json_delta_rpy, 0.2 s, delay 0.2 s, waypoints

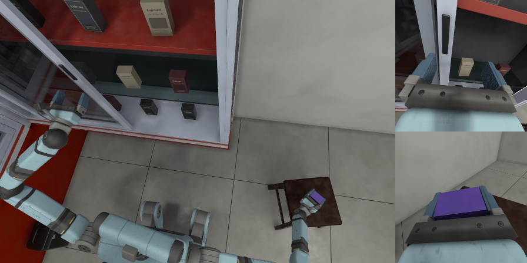R 472 -881 559, 78 -62 -8, -62 -79 0, 69. L 578 296 1384, 100 -2 1, -2 -100 0, 94. Camera 235 -328 2116, 33 16 -93, 17 -98 -10

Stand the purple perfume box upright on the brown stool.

{"right": {"position": {"x": -0.2, "y": 0.1, "z": 0.1}, "rotation": {"roll": 0.2, "pitch": -0.1, "yaw": 0.3}, "grip": 0.99}, "left": {"position": {"x": 0.4, "y": 0.6, "z": 0.3}, "rotation": {"roll": 0.1, "pitch": -0.5, "yaw": 0.5}}}
